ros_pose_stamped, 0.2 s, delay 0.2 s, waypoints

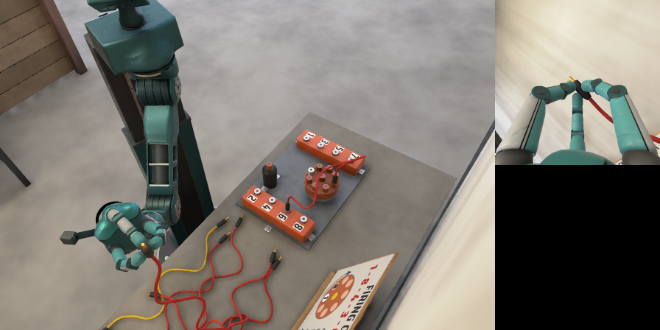R 583 -236 636, 86 16 49, 48 13 -87, 12, tips 0 -12 153, 14 8 152, -12 7 151. Base. Camera 943 -225 1180, -56 31 -77, 56 83 -8
pose: {position: {x: 0.5834, y: -0.2362, z: 0.6365}, orientation: {x: -0.382, y: 0.330, z: -0.539, w: 0.675}}
gripper: {position: 0.0115}
thumb: {thumb_x: 0.0000, thumb_y: -0.0118, thumb_z: 0.1527}
index: {index_x: 0.0142, index_y: 0.0082, index_z: 0.1518}
middle: {middle_x: -0.0121, middle_y: 0.0070, middle_z: 0.1510}
base: {forward: 0.0000, left: 0.0000, turn_left: 0.000}

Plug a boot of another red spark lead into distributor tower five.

pose: {position: {x: 0.5833, y: -0.2363, z: 0.6365}, orientation: {x: -0.382, y: 0.327, z: -0.540, w: 0.675}}
gripper: {position: 0.0000}
thumb: {thumb_x: 0.0000, thumb_y: -0.0123, thumb_z: 0.1533}
index: {index_x: 0.0021, index_y: 0.0027, index_z: 0.1457}
middle: {middle_x: -0.0019, middle_y: 0.0020, middle_z: 0.1456}
base: {forward: -0.0002, left: 0.0000, turn_left: -0.001}
